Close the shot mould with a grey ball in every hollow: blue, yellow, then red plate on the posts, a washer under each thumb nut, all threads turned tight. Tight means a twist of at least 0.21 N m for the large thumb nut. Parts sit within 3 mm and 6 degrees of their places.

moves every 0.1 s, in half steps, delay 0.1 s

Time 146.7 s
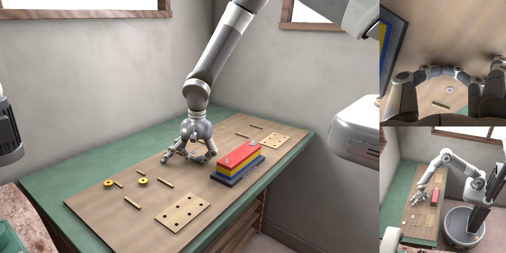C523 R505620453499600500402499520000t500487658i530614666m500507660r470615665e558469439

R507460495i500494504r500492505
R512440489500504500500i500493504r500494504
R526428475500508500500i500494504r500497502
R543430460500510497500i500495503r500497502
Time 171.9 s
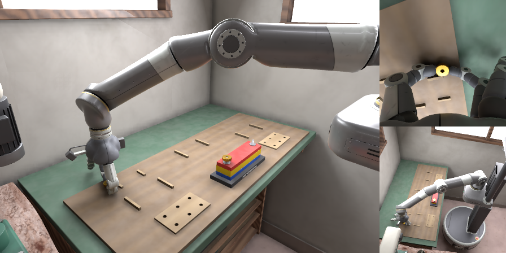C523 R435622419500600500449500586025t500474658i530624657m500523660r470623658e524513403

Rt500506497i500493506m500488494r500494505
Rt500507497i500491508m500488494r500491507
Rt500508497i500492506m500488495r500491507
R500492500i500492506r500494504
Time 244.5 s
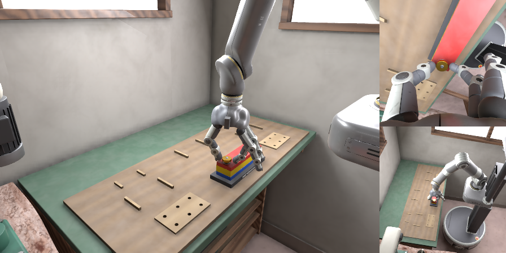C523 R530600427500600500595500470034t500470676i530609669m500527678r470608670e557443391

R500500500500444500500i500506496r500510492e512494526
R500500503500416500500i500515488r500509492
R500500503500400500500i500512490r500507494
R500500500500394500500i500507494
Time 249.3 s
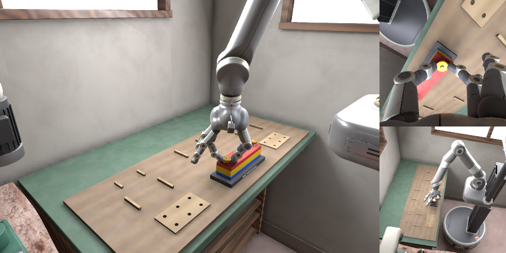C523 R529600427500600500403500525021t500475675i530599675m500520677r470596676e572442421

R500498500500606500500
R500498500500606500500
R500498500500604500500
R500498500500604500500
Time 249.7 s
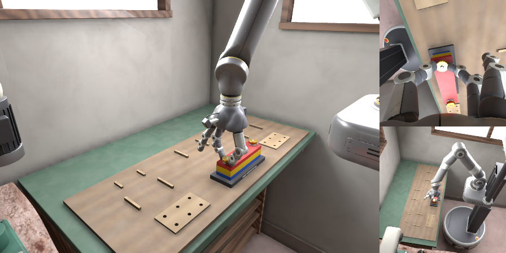C523 R529600428500600500452500588021t500475675i530599675m500520677r470595676e568442414

R501496498500606500500
R501498498500606500500
R501498498500604500500
R501496498500604500500
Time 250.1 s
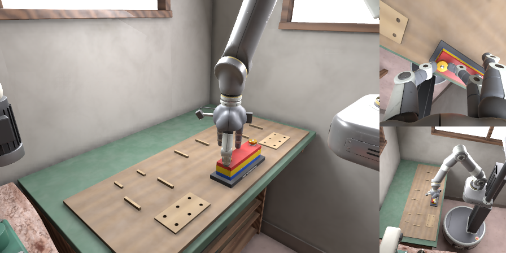C523 R530600428500600500531500595021t500475675i530599675m500520677r470595676e565441407

R501498498500606500500e487500469
R501498498500606500500
R500496500500606500500
R500498500501598498500
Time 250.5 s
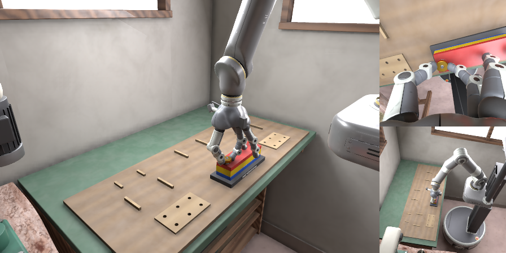C523 R530600427500600499594500534022t500475675i530599675m500520678r470595676e560442398

R500498500501582498500
R500496500502558501500
R500496500502528501500
R500498500500508500500
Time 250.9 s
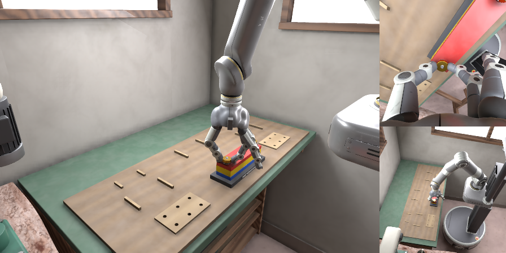C523 R530600427500600500598500481022t500475675i530599675m500520678r470595676e558443392

hold
hold
hold
hold
R500496500
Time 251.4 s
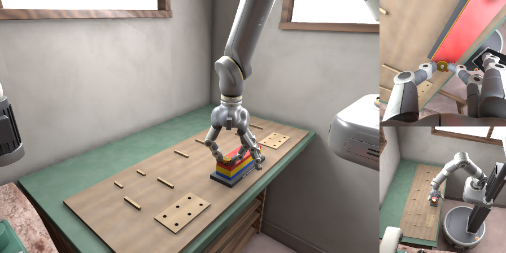C523 R530600427500600500598500481022t500475675i530599675m500520678r470595676e558443392

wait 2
Rt500511496m500484494
Rt500501500m500498500
Rt500499500m500501500
Rt500497500m500502500
Rt500496499m500503499
Rt500493499i500506497m500507499r500507497
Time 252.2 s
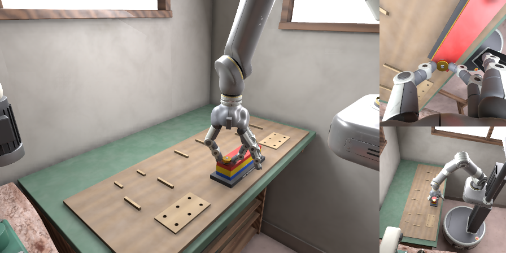C523 R530600427500600500598500480028t500472676i530599675m500524678r470595676e558443392

Rt500494500i500514491m500507500r500517491
Rt500497500i500518488m500505500r500521487
Ri500516488r500517488
Ri500513490r500512490
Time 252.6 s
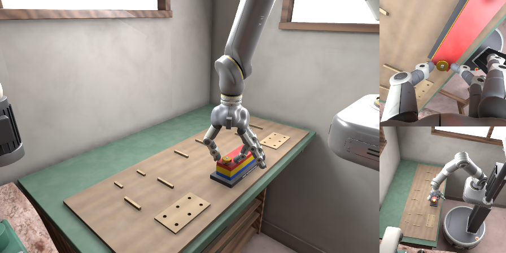C523 R530600427500600500598500480039t500467675i530610668m500530678r470610669e558443392

Ri500508493r500509493
Ri500505496
Rr500503497
Rr500501499
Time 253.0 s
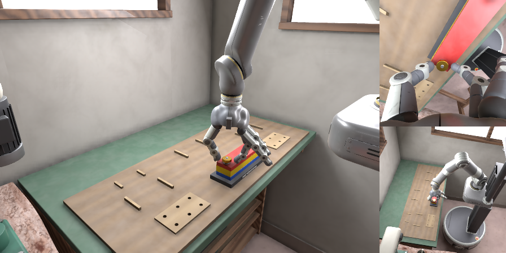C523 R530600427500600500598500480040t500467675i530624657m500530678r470624658e558443392

hold
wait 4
R501480498
R504454498t500495500m500505500e536472485
R508424494t500487500m500514500
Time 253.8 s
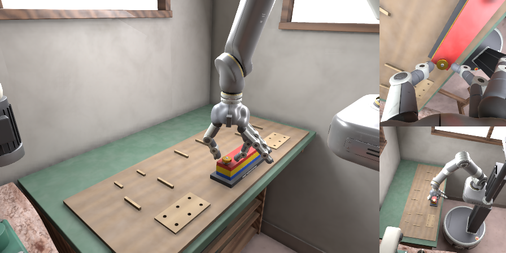C523 R530595427500600500598500480041t500467675i530624657m500531678r470624657e562440390

R512406492t500481500i500500499m500519500
R513406487
R514420486t500490500i500501499
R512446489
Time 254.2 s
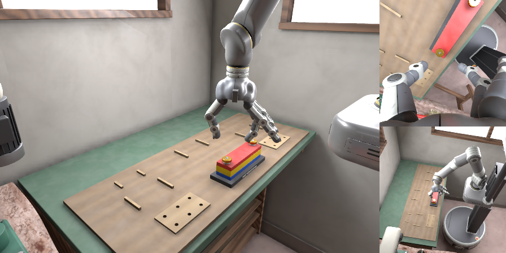C523 R532578425499600500598501480075t500450675i530624657m500548678r470624657e575431385

R508470494
R503486497
hold
R500498500
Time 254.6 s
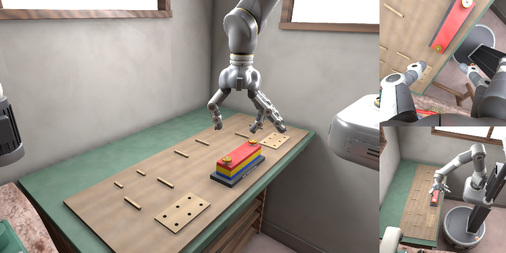C523 R534571423500600500598500480079t500448675i530625657m500550678r470624657e584427383

hold
hold
hold
hold
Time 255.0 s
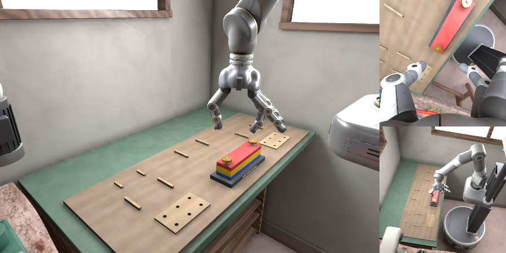C523 R534571423500600500598500480079t500448675i530625657m500550678r470624657e584427383

hold
hold
hold
hold
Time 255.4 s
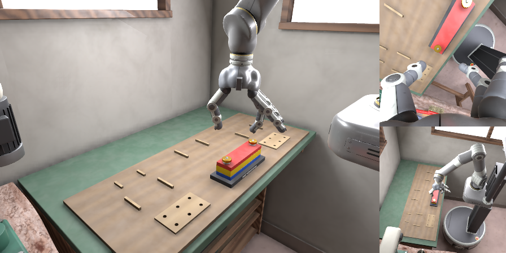C523 R534571423500600500598500480079t500448675i530625657m500550678r470624657e584427383

done
